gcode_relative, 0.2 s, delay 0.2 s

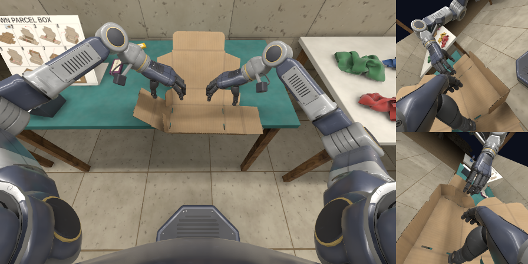R 539 -94 903, 1 9 -100, 21 97 9, 85, tips 15 -4 125, 21 96 125, 4 96 125, -13 98 122, -28 97 106. L 531 111 935, 11 0 -99, 3 100 0, 85, tips 15 3 125, 21 -97 126, 4 -97 125, -12 -98 122, -28 -97 106. Base. Head 0 58. Camera 103 0 1368, 53 0 -85, 0 -100 0

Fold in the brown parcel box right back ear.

T1 G91 G1 X8.9 Y-33.7 Z-2.1 A3.4 B3.8 C-6.0 S85.0
T2 G91 G1 X0.2 Y-19.2 Z-36.6 A0.0 B0.0 C0.0 S85.3
